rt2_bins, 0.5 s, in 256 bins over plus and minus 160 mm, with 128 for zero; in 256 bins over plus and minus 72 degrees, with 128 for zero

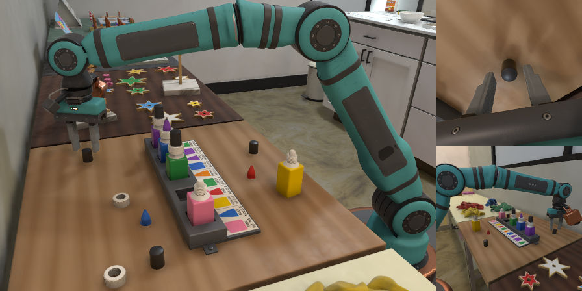R 936 -33 41, 0 0 -100, 97 -26 0, 40. Base. Camera 717 821 454, -11 -89 -44, -99 12 2

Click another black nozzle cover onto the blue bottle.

0 128 128 116 128 128 128 163 128 128 128
